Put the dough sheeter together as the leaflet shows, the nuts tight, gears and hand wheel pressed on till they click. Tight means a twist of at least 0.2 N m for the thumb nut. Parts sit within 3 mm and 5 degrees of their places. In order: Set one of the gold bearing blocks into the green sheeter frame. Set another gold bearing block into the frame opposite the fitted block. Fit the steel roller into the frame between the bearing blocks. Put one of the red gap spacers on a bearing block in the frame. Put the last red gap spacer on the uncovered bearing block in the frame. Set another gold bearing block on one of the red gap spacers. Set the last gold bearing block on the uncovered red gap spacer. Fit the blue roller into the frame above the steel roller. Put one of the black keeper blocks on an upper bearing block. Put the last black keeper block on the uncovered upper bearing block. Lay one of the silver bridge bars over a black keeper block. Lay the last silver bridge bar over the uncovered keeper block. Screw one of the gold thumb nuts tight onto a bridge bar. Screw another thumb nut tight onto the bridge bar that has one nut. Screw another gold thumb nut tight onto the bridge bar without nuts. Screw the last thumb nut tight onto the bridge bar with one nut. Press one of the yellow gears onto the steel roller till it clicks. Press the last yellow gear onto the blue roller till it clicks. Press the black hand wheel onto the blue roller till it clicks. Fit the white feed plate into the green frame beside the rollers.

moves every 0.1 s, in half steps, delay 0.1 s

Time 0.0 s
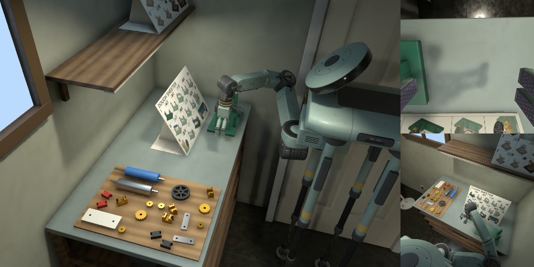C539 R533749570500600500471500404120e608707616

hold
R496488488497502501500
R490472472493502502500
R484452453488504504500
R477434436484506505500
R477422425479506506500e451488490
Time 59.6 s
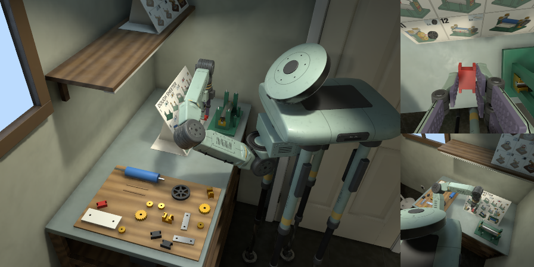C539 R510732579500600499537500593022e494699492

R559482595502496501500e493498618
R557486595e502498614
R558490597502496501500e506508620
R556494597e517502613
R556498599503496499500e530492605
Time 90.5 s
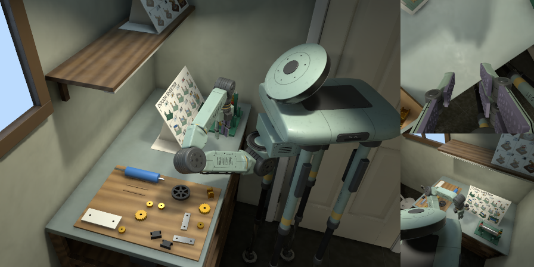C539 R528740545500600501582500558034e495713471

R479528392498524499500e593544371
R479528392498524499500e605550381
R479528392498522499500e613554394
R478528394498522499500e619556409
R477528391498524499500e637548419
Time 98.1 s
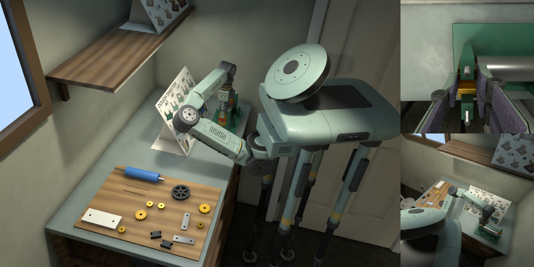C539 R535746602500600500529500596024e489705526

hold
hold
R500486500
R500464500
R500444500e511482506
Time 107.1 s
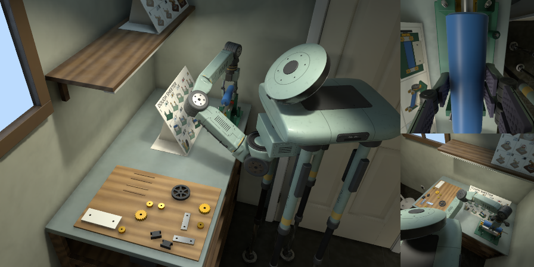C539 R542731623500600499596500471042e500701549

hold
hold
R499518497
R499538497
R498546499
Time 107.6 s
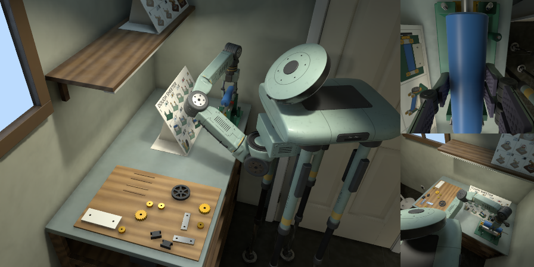C539 R541734623499600500596500471042e499702549

R498544499
R500538500
R500528500
R500524500
R500520500
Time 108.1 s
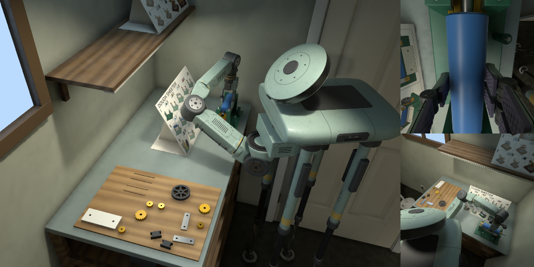C539 R541745623500600500596500471042e496706549

R500512500
hold
R500498500
hold
R500500500500500500510
R500500500500500500509
hold
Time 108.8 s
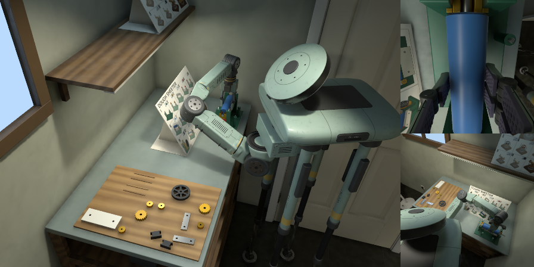C539 R541747623500600500596500471043e495708549

hold
R500496500
R500476500
R499454497
R496436488
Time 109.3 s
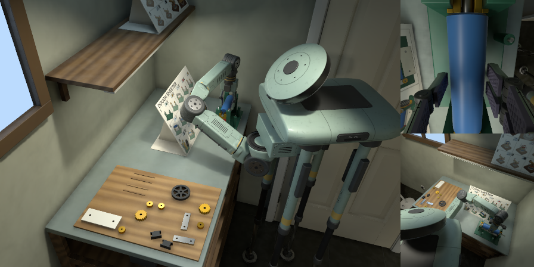C539 R541744623500600500596500471052e497705548

R491432476500498500500
R481442456500490500500e495480465
R473456434500482500500
R465474415500472500500
R459488402498466499481
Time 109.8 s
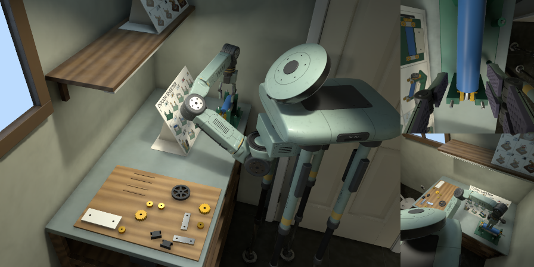C539 R537729612500600501598500480052e494700535

R457500395498464499500
R458508398498466499500
R457512395497466501500
R457514395497466501500e488522389
R457516395498468499500
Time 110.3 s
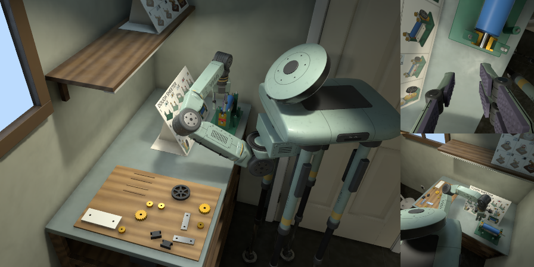C539 R527730587500600501600500508033e490701511

R457516395498468499500
R458516398498468499500
R457518395498466499500e539514370
R455518394498466499500e554510368
R458516398498468499500e569504375
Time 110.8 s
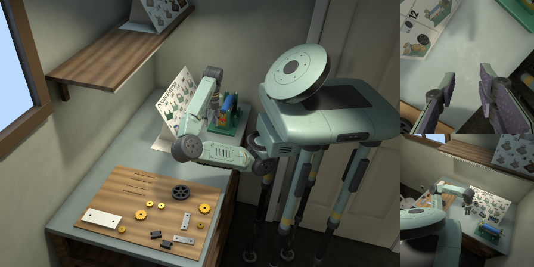C539 R516734559500600501593500538033e494708479

R456518397498468499500e575510382
R457518395498468499500e588508388
R460518398500468500500e598502402
R458518398499468502500e600504413
R456518397497468501500e600504428
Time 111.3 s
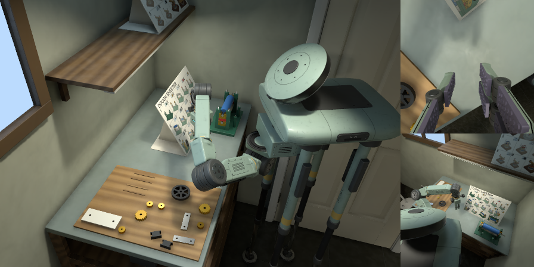C539 R505739532500600501577499563033e516711448

R458518398498470499500e595504443
R459516400498470499500e594498453
R456518397499468502500e590498463
R456518399499468502500e571508471
R458518399497468501500e564502479
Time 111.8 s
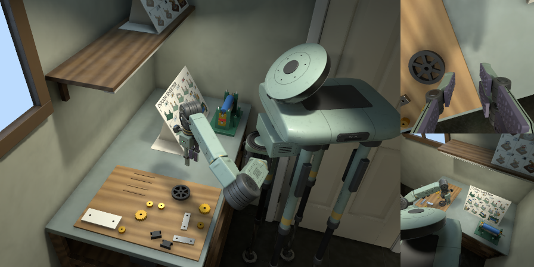C539 R494743504500600500556499583033e541712433

R456518397498468499500e563490487
R456516397499468502500e549496491
R458514399499468502500
R456516399497466501500
R456516399497466501500
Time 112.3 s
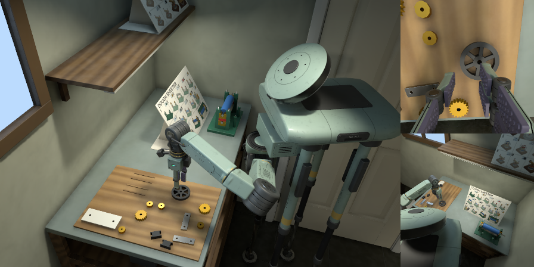C539 R483748477500600501529499596033e556713429

R456516399497468501500
R454518396499468502500
R454518398500466500500
R456518403498466499500
R460516411497470501500
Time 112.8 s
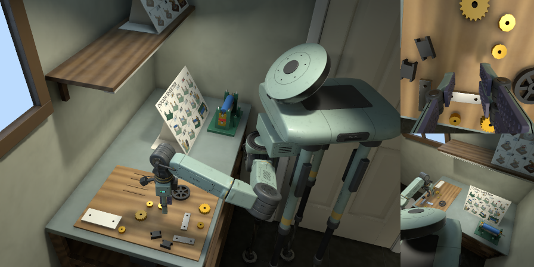C539 R472752449500600501499499600033e557716428

R468512430497478501500
R477508456497486501500
R485504480497492501500
hold
hold
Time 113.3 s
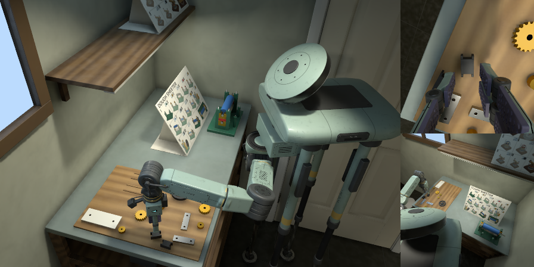C539 R466755433500600500480500598033e553717428

hold
hold
hold
R499500502
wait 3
R500514500
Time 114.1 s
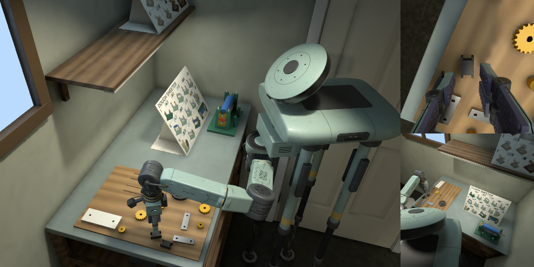C539 R465755433500600500480500598033e553717428

R500530500
R500544500
R499548502
R500540500
R500528500
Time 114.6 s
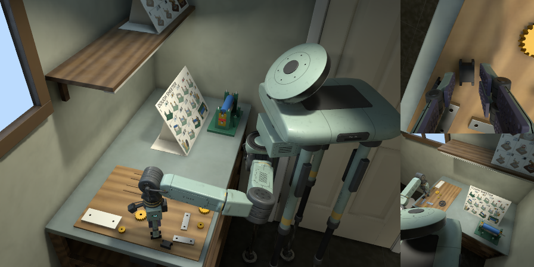C539 R465763433500600500480500598033e553721427

R500514500
hold
hold
R500498500500500500479
hold
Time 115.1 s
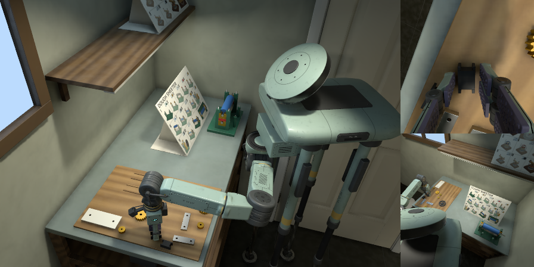C539 R465767433500600500480500598033e554723426

R500500500
hold
hold
hold
hold
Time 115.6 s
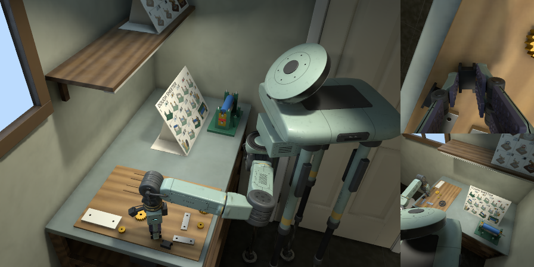C539 R465767433500600500480500598022e554723426

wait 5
R501502498
hold
hold
R501502498
hold
R502498501
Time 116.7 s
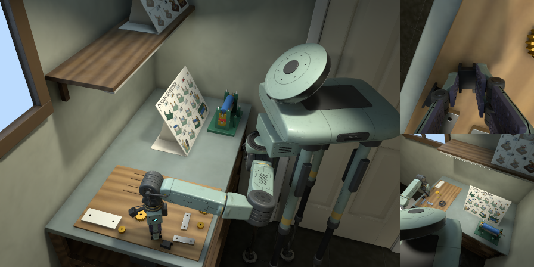C539 R465767433500600500480500598022e554723426

R502482507
R505462516
R516450541
R529448566500504500500
R535456585500506500500
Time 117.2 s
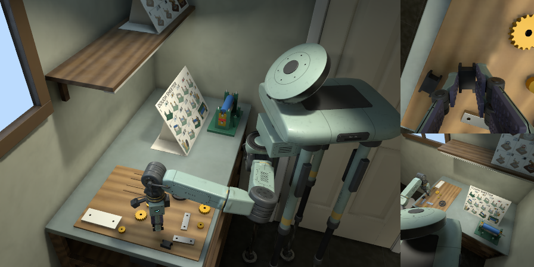C539 R468759439500600499480500598022e555719427

R537464597501506498500
R541472600503506499500
R542476602503508499500
R540480602503508499500
R541480606503508499500
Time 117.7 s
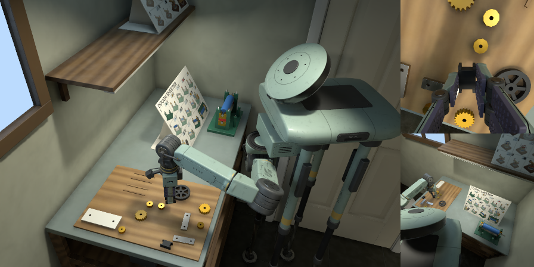C539 R479750468500600499487501599022e558711430

R541482604503506499500
R543482605501506498500
R541484604501506498500
R541484606503508499500e467478518
R541484606503508499500e447498514
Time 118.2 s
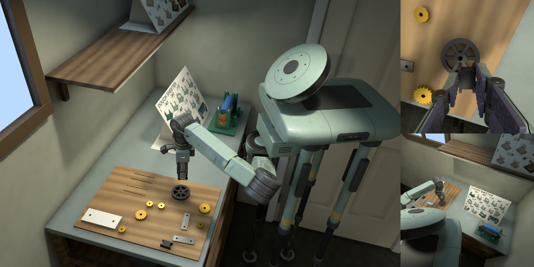C539 R489746493500600499492501600022e555704433

R542484602502506501500e439498518
R542484607503506499500e425500523
R539482604503508499500e424490534
R541484604501508498500e416490544
R542484602500508500500e408492554
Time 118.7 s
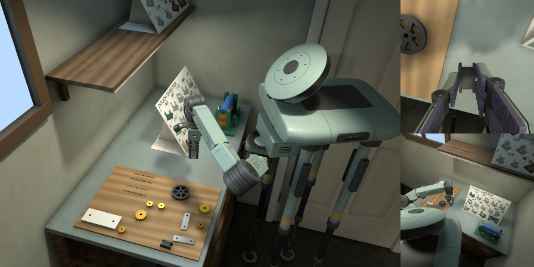C539 R499741520500600499499501600022e539702440

R540484602502508501500e396504565
R539482604503506499500e401498577
R541482604503506499500e407494591
R541480604503508499500e416492601
R540480602503508499500e417500611
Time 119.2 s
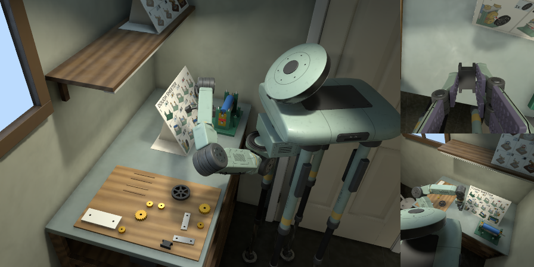C539 R510737548500600499506501600022e513699458

R541480604500506500500e424500622
R541482604500506500500e439498627
R542482602502508501500e451500627
R541482600502508501500e467498624
R541482604502508501500e478500630
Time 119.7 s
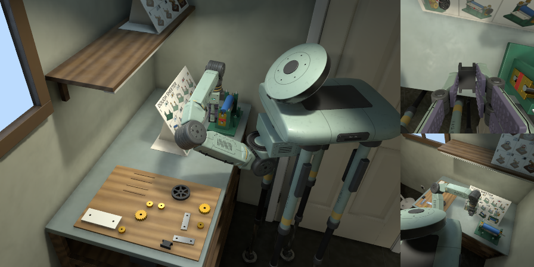C539 R521732575500600499512501599022e495698490

R541484604503508499500e490500625
R541486604503508499500e503496619
R539490604502508501500e508506621
R540496602502508501500e517508615
R542500602502508501500e528500606
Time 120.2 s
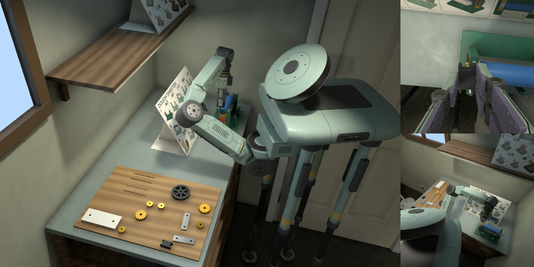C539 R532728603500600499519501598022e493698525

R540502602502508501500
R539502604502508501500
R539504606502506501500
R538506601502506501500
R535508592504506501500
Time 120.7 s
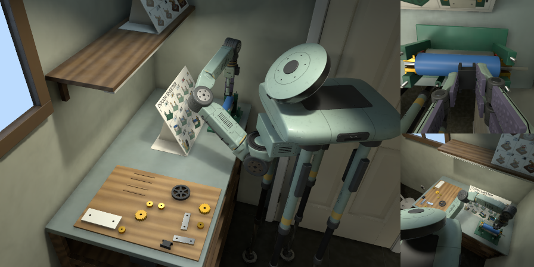C539 R542729631500600498526502597022e504697553

R525508570504506501500
R516506547
R504504525503502499500
hold
hold
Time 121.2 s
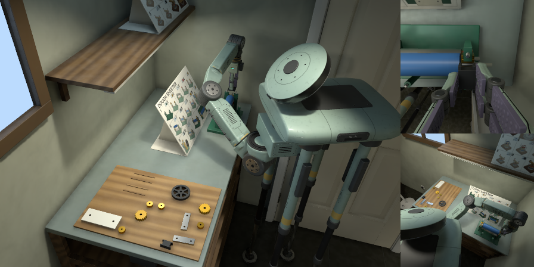C539 R548730645500600500529500596022e514699567

hold
R500516500
R500532500
R500534500498500499500
R500524500
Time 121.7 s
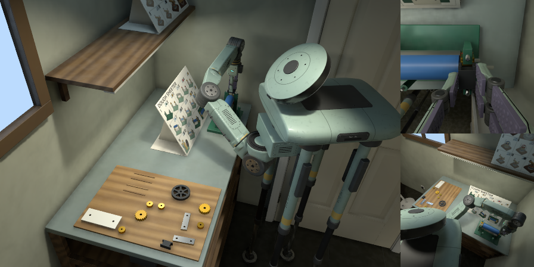C539 R548734645500600500529500596022e512700566

R500520500
R498520499e491514501
R500512500e495512503
hold
hold
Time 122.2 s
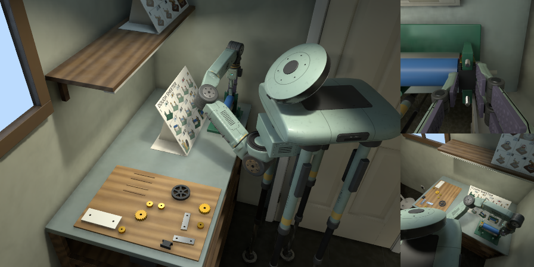C539 R548739645500600499529500596022e510703567

hold
R498500499500500500510
R500500500500500500509
R500500500
hold
R500496500
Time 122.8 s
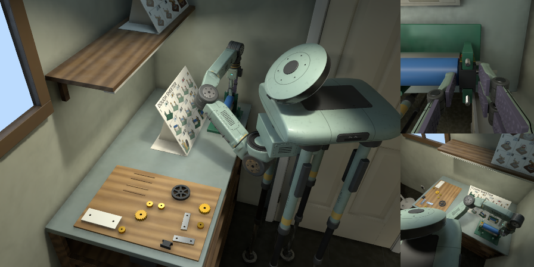C539 R548739645500600499529500596031e510703567

R500478500
R499458496
R494450479
R485456457499494502500
R475468435500482500500
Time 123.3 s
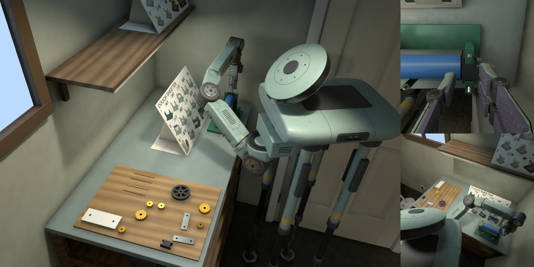C539 R547731642500600499529500596031e511699563

R472482419500470500500e452494434
R470494412500464500500e444510433
R470500412498462499500e451508427
R470504408498460499500e456500416
R470506406498460499500
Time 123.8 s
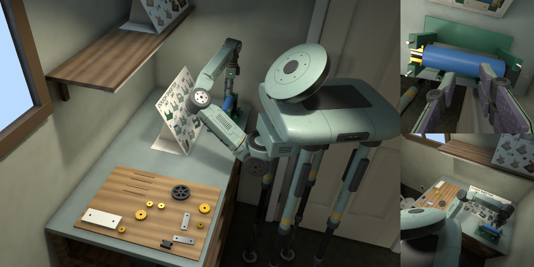C539 R540727622500600500504500600031e501698548

R468510405498460499500
R466510405498460499500
R466510405498460499500e479502398
R468510405498460499500e485508400
R468514405498460499500e490510396
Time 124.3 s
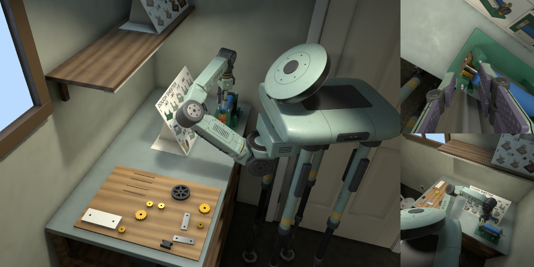C539 R532729597500600501468499595031e493697521

R469514403498460499500e495514393
R468514401498460499500
R467514403498460499500
R468516405498462499500e514526393
R466516405498460499500e535516383
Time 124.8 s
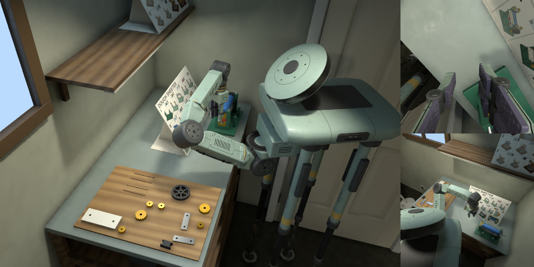C539 R524733571500600501436499577031e493701491

R467516403498460499500e554506375
R467514403498460499500e573498377
R467514403498460499500e581502384
R466514405498462499500e590504393
R468514405500462500500e597508404
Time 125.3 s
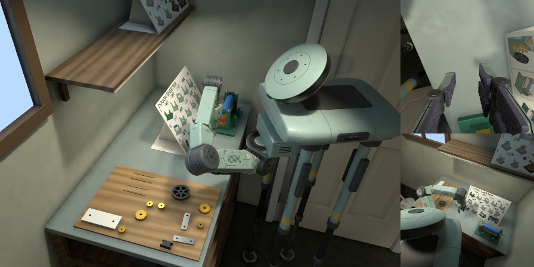C539 R516737545500600500413500548031e509704459

R468514405500462500500e604506416
R467514403498460499500e609504425
R468514405497462501500e607500443
R466514405497462501500e606500453
R467514403498460499500
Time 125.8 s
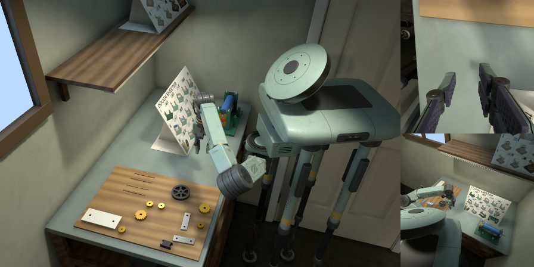C539 R507741520500600501401500515031e536706438

R468514405500460500500e585506473
R466514405499460502500e588496483
R466514405497462501500
R467514403497462501500
R464514404497460501500
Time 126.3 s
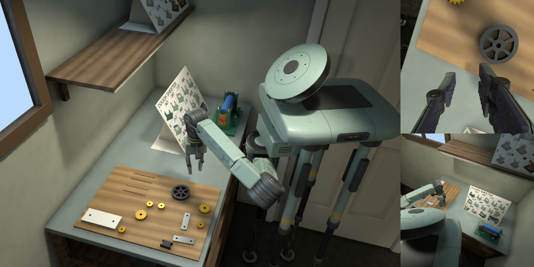C539 R499745494500600501402501479031e560707431

R466514405499460502500
R468514405500462500500
R466514405498462499500e519512494
R466514406497462501500e512510496
R467514409497462501500e507506498
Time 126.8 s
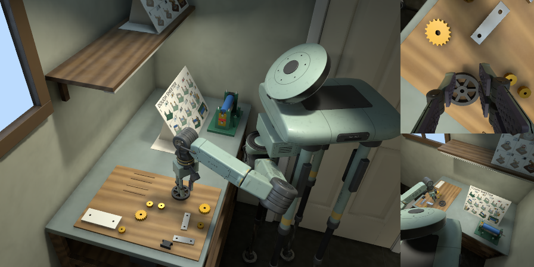C539 R491749468501600501416501445031e569711429

R467514409497460501500e503504499
R466514406497460501500
R466514406497462501500
R466514406498462499500
R466512413499462502500
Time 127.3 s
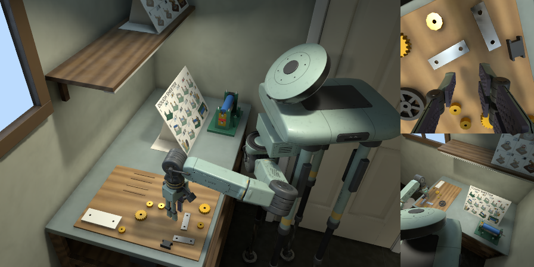C539 R483752443500600500441501419031e570712429

R468512420499466502500
R475510437497472501500
R482506458497482501500
R488502479497490501500
hold
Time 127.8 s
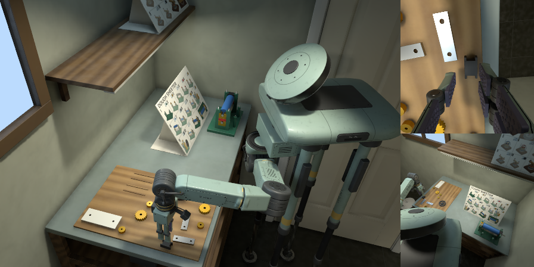C539 R477755423500600501466501406031e565713428

hold
hold
hold
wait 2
R499498502
hold
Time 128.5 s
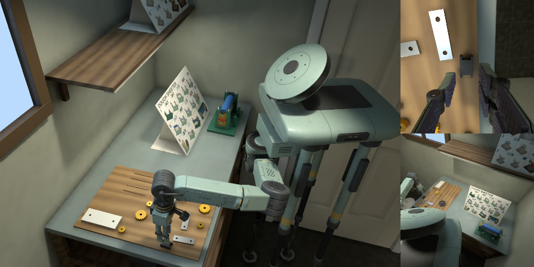C539 R476755423500600500467500406031e565713428

hold
hold
R500514500
R500530500
R500544500e501526490
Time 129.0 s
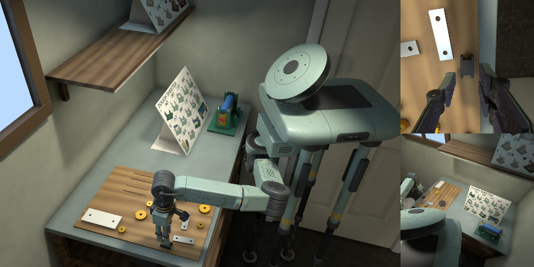C539 R476757423500600500467500406031e565713428

R500548500
R500540500
R500530500
hold
R500504500
